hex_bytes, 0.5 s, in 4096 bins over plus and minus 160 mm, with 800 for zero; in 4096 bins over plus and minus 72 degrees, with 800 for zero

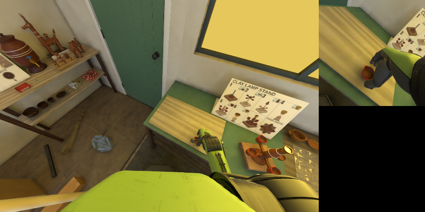R 262 709 216, -3 100 -8, 38 9 92, 60, tips 15 9 124, 24 84 125, 6 84 125, -10 40 66. Base. Camera 1582, 0 83 56, 100 0 0

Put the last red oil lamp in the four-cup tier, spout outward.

7FF8118848027FE7F460C800800800800800800800800800800800800800800800
